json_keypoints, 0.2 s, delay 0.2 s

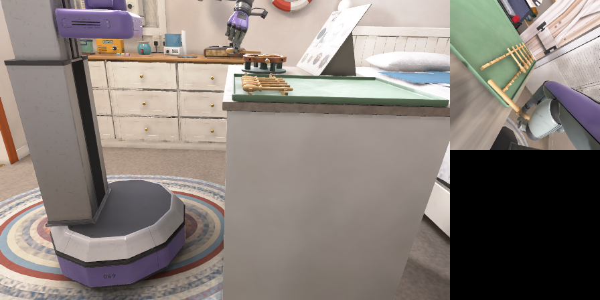R 519 -84 961, -27 9 -96, -17 -98 -5, 0, tips 15 38 121, 16 63 122, 7 33 70, -8 28 65, -17 31 56. Base. Camera 332 -1190 1020, 13 91 -39, 99 -13 2
{"arm": {"points": [550.9, -95.3, 1076.3, 520.8, -74.4, 961.7, 517.4, -94.1, 960.7], "thumb": [14.8, 38.4, 121.1], "index": [15.7, 62.9, 122.1], "middle": [6.9, 32.8, 70.4], "ring": [-7.8, 28.0, 64.6], "little": [-16.8, 31.1, 56.3]}, "base": [0.0, 0.0, 0.000]}

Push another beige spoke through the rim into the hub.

{"arm": {"points": [532.0, 17.9, 1074.9, 501.5, 45.7, 961.8, 498.0, 25.6, 959.6], "thumb": [16.4, 52.0, 115.9], "index": [17.7, 49.0, 118.3], "middle": [6.8, 32.3, 70.6], "ring": [-8.0, 28.1, 63.9], "little": [-16.3, 31.0, 57.2]}, "base": [-0.1, -0.1, 0.000]}
